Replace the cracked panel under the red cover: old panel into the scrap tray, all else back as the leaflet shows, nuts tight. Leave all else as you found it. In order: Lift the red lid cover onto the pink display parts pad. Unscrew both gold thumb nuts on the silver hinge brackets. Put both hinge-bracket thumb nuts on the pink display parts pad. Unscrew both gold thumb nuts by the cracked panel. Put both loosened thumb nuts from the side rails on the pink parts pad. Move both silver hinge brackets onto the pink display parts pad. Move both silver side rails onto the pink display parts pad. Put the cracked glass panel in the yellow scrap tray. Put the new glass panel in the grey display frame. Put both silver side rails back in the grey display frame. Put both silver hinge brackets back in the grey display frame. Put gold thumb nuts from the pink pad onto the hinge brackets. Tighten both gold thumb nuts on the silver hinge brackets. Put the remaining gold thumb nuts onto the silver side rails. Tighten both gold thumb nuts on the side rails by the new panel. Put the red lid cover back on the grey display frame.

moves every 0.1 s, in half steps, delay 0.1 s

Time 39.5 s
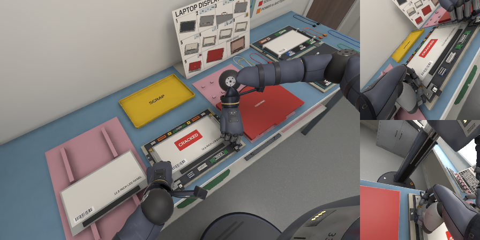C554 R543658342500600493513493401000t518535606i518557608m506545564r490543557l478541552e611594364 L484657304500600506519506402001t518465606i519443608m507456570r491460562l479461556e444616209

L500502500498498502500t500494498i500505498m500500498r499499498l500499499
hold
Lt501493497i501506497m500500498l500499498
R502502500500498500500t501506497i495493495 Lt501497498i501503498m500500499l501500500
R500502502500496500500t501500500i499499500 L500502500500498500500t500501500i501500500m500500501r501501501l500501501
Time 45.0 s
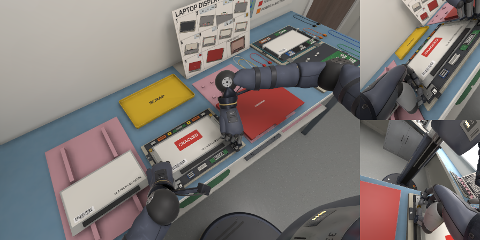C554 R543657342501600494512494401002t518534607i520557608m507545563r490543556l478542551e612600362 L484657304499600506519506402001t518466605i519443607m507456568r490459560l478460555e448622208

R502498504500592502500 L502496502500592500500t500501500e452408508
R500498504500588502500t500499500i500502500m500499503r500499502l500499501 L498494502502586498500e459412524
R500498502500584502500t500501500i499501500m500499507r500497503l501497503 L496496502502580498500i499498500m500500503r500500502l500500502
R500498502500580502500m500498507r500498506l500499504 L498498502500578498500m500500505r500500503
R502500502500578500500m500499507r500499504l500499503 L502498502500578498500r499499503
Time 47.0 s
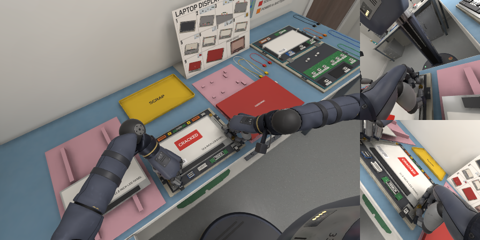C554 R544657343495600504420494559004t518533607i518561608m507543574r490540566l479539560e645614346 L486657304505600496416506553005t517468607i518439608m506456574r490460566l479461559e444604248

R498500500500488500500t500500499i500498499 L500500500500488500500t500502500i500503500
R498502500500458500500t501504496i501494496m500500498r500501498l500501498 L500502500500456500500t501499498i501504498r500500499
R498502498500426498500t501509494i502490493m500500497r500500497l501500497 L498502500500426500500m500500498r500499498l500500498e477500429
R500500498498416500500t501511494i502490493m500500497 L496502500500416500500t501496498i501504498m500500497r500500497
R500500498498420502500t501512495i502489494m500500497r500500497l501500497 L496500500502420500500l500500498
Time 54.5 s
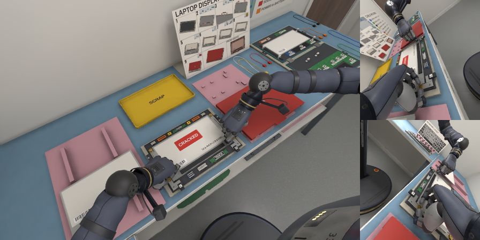C554 R543657343496600496423495437006t518532606i518561608m506544566r490543558l478541552e637602356 L484657304503600503428505431004t517467606i518439608m506457571r490459562l478460557e439606212

R502500500500580500500m500500506r500498506l501499506 L502498502500580498500m500500502r500500502l501501502
R502500498500578502500r500500504e539504476 L502498500500578498500m500499502r500500502
R502500498500578502500m500499503r500501503l501499504e529534469 L502500500500578500500
R500500498500578500500m500500502r500500502l500500502e514564463 L502502500500578500500r500501501
R500502500502586500500e496586460 L502504502500586500500
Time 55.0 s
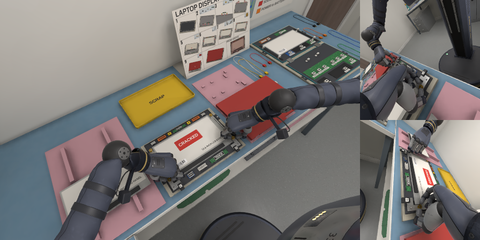C554 R543657343495600500400495506005t518532606i518562608m506543573r490541564l479539559e649602349 L485657305506600500400506499004t518467606i518438608m506456574r490459565l479461559e440608230

R502502502502596500500l500500501 L502502500500596502500
R502500504502574502500 L502502500498572502500
R500498502502534502500 L500500500498532502500
hold
hold
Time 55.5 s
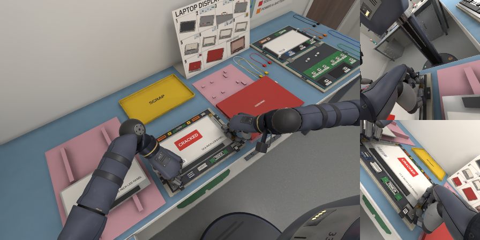C554 R544657344494600503420493559005t518532606i518562608m506544574r490540566l479539560e646619342 L486657304505600497416506553005t518467606i518438608m506456574r490460566l479461559e445608247

R500502500500498498500t500501500i500498499 L500500500500496500500t500499500i500502500
R500502502500496498500t499505500i500494500 Lt500496500i501505500
R500500500500496500500 L500500500500496500500
R500500500500488500500t500504500i501495500 L502500500500488500500i501505500
R498502500500454498500t500498500i500499499 L500502500500456500500t500501499i500502499e486500461
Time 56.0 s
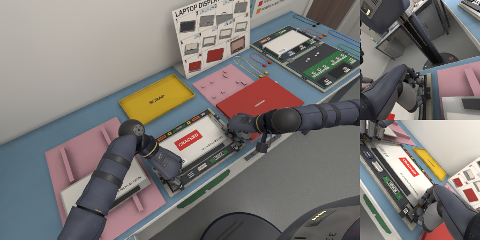C554 R543657343495600503418494557001t517535607i518558609m506544574r490540566l479539560e646619342 L486657304505600497414506551001t517465606i519442608m506456574r490460566l479461559e445608247

R498502500500422498500t501502497i501495496m500500499r500500499l500500499 L498502500500422500500t500498498i500503498m500500498r500499499l500500499
R498500498500414500500t501507495i501491494m500500497r500500497l501500497e515426531 L498502500500412500500m500500497r500499498l500499498
R498500498498418502500t501511494i502489494e500426538 L496502500500418500500t501496499i501503499m500500497r500500497
R498498500498422502500m500500497r500500497e486442535 L496502500502422500500m500500498r500500497l500500498
R500498500498424502500t502511495i502489494m500500497r500500497l501500497 L496502500502420500500m500500498
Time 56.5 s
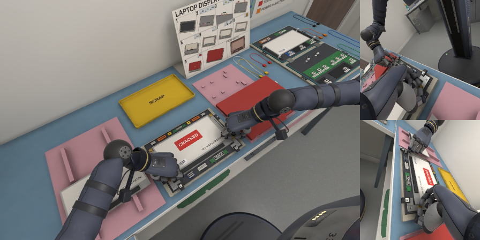C554 R543658343495600500400495498001t517535605i519557607m506544572r490540563l479539557e649604349 L485657305506600500400506492001t517465606i519443607m506456572r490459564l478460558e440608231

R498500500500422500500m500500497 L498502498500420500500
R498500500500418500500m500500497r500500497 L498502498500418500500
R498500498498416500500m500500497r500501497l500500498e439510525 L498504498500416500500
R498500498498414500500 L500504498502414500500e515526445
R498500498500412500500m500500497r500501497l500501498 L500504498502414500500e538568452
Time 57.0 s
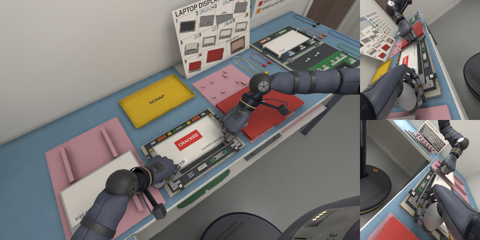C554 R543658343496600496434494425000t518535606i518557608m506544567r490541559l479539554e637602356 L484657305503600504440505420001t517465606i519443608m507456570r490460562l478461557e439606212

R500500496500410500500 L500504498500410500500e551586468
R500500496500404500500 L500504498500404500500
R500500496500404498500m500501498r499501499l500501499 L500502498502402500500
R500500498500436498500 L498502498502434502500
L498502500500474502500
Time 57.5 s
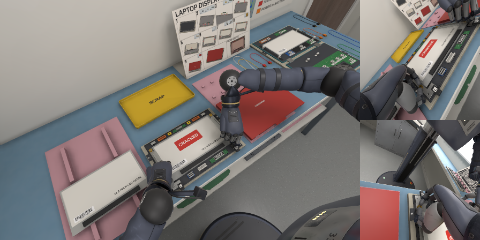C554 R543657342500600494512494401001t518535606i519556608m506545564r490542557l479541552e614605361 L484657304500600506519506402001t517465606i519443608m507456570r490460562l478461557e450625207

hold
R502500500500498500500
L500502502500500500500
hold
Rt501509495i502491495r500501499l500501500 Li500502499
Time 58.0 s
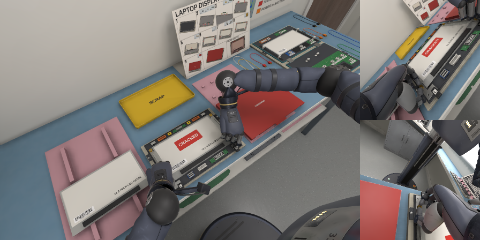C554 R543657342500600494517494402001t518535606i519556608m506545563r490542556l478541551e611605361 L484657304499600506524506403001t517465606i519443608m507456570r490460562l478461557e452628208

R500500500t500504498i501496498l500501500 L500502500500498500500t501499500i500501500
R500500500500502500500t500499500i500501500r500499500l500499500 L500502500500502500500t500501500i500499500
R500500502500536500500t500498500i499502500r500499500l500499500 L502502500498538502500t500502500i500498500
R500498504500578500500t500496501i499504500 L502502500498580502500t500503501i500497500
R502496504500596500500e596492488 L502500502500596500500t500502500e450422492
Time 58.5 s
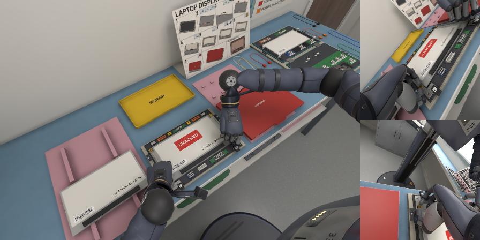C554 R542657342500600494498494400003t518533606i519558608m506545563r490542556l478541551e614605361 L484657304499600505504505400002t517467606i519442608m507456570r490460562l478461557e450625207

R502496502500596500500t500499500 L500496502500594498500e447412514
R502498502500592500500i500502500m500499503r500499502l501500502 L496494502500590498500i500498500m500500501r500500501l500500501e455420532
R500498502500588502500m500500506r500499506l501499503 L496496502502586498500t500499500i499498500m500500503r500500502l500500502
R500500502500584502500t500501500m500500506r500499505 L500498504502584498500
R502500502500582502500m500500506l501499505 L502498502500582498500m500500503r500500502
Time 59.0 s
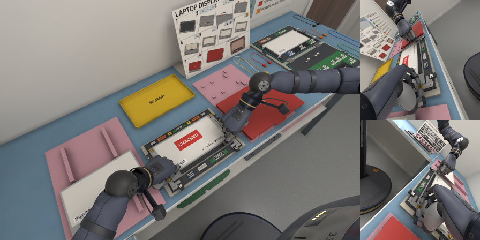C554 R543657343496600496423495437006t518532606i518561608m506544567r490540560l478540554e637602356 L484657305504600504428505431005t517468606i519439608m507456571r490460563l478461558e439607212

R502500502500580500500m500499505r500500502 L502498502500580498500r500500502l501500501
R502500498500578500500m500499504r500500502l500499504e537504478 L502500502500578500500r500500502l501500501
R502500496500576502500m500500503r500500502l500500502e529538469 L502502500500578500500m500500501
R502500498500578502500r500500502l500500502e516566461 L502502500500580500500e512498580
R502504500502586500500r500500502e496586458 L502502500500586502500
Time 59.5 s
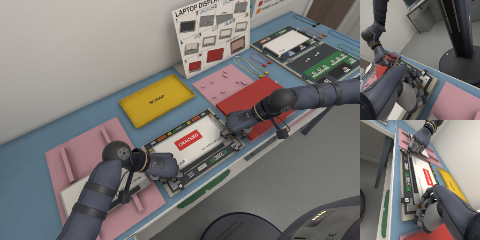C554 R543657343495600500400495505005t518532607i518562608m507544574r490540563l478539559e649603349 L485657305507600500400507499004t517467606i518438608m507456574r490460566l479461559e441609230

R502504502502598500500r500500502 L502502500498596502500
R500500502502576502500 L500502500498572502500
R500498502502534500500 L500500502500530502500
hold
L500500498
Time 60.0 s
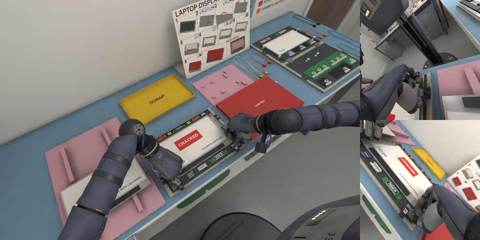C554 R544657344495600504420494560005t518532607i518562608m507544574r490540566l479539560e645620342 L486657305505600497415506553004t517467606i518438608m507456574r490460566l479461559e445608247

R500500500t500501500i500498500 L500500500498500500500t500499500i500502500
R500500502500498500500t500505500i501495500 Lt500496500i500505500
R500500500500496500500 L500502500500498500500
R500500500500496500500i501495500 L500500498500494500500i500505500
R498500500500494500500t500498499i500499499 L500500498500492500500t500501499i500501499
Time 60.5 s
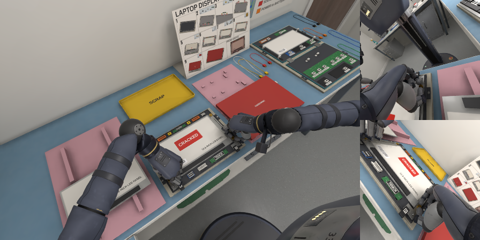C554 R544657344495600504419494558001t518535607i519558608m507544574r490540566l479539560e645620342 L486657305505600497415506552001t517465606i518442608m507456574r490460566l479461559e445608247

R498502500500466500500t500502497i500495497m500500499r500500499l500500499 L500502500500468500500t501498498i501504498m500500499r500500499l500500499
R498504500500428498500t501508495i501492495m500500497r500500497l501500497 L498502500500430500500m500500497r500500498l500500498e479502435
R498500498498414498500t501511494i502490494e519426531 L498500500500414500500t501496499r500500497
R498500498498418500500m500500497r500500497e504424538 L496500500502416500500m500500497l500500498
R498500498498422502500t502511494i502489494m500500497r500500497l501500497e490436537 L496502500502422500500i500504498r500499498
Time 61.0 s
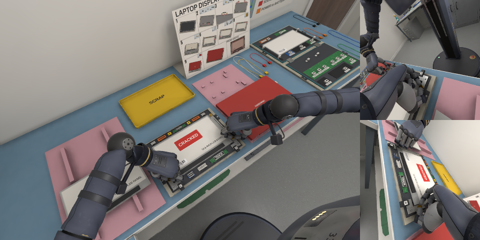C554 R543658344495600501401495511000t517535606i519557607m507544571r490540563l479539557e649610346 L485657305506600499400506504000t517465606i519443608m507456571r490460563l479461558e442609236

R498500498498422502500m500500497 L498502498502422500500t501496498m500500498r500499498l500499498
R498500498500422502500m500500497r500500497e465488524 L498502498500420500500i501505498m500500498
R500500496500420502500m500500497r500501497l500500498 L498502498500418500500t501495498r500500498
R500500496500414500500 L498502498502416500500
R500500496500410500500m500500497r500501498l500501498 L500502498502414500500t501493497i501506497m500500498l501500499e517526441
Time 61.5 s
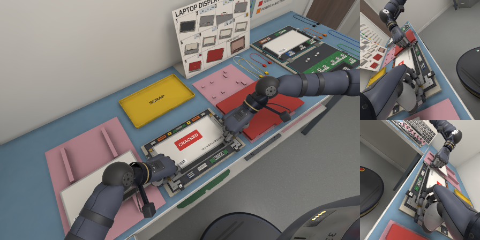C554 R542657343495600497415494447000t517535606i521557608m507544567r490540559l479539554e642601354 L485657305504600503420505440000t518465606i519443608m507456569r490459561l478460555e439607216

R500500496500408500500 L500504498500410500500e538566450
R500500496500408500500m500500497r499501498 L500504498500406500500t501492496i501508496m500500498r499499498l500500498e552588466
R502500496500404500500m500501498l500501499 L500504498500402500500
R502500496500402500500 L500502498500400500500t502490496i502509496m500499498l500499498e557584511
R502500498500432498500 L500502498502430502500
